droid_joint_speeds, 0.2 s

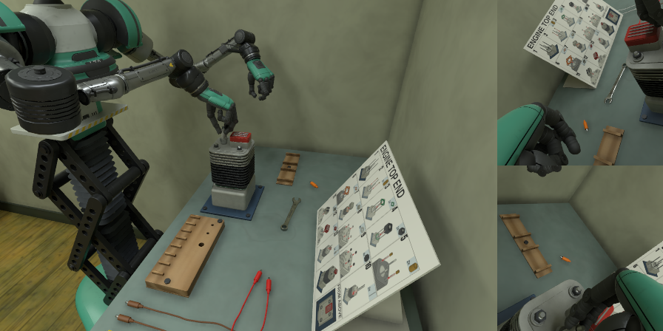R joints 77 25 -86 107 45 -71 60, 444 67 255, 0 0 -100, 89 46 0, 2, tips 14 38 124, 24 53 125, 7 56 125, -10 42 56, -22 42 51. L joints 25 44 -3 101 65 -87 -25, 491 310 278, -1 2 -100, -77 64 2, 10, tips 18 -29 106, 18 -64 108, 7 -44 74, -10 -40 66, -21 -39 59. Torso joints 388. Base. Camera 747 -676 582, -25 83 -49, 96 28 -1

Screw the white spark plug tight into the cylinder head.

[-0.02, -0.51, -0.04, -0.20, -0.38, -1.14, 1.57, 1.00, 0.000, 0.000, 0.000, 0.000, 0.000, 0.000, 0.000, 0.000, 0.000, 0.000, 0.000, 0.000, 0.000, 0.000, 0.000, 0.00, 0.00, 0.00, -0.01, 0.00, 0.01, -0.01, 0.90, 0.000, 0.000, 0.000, 0.000, 0.000, 0.000, 0.000, 0.000, 0.000, 0.000, 0.000, 0.000, 0.000, 0.000, 0.000, 0.002, 0.000, 0.000, 0.00]
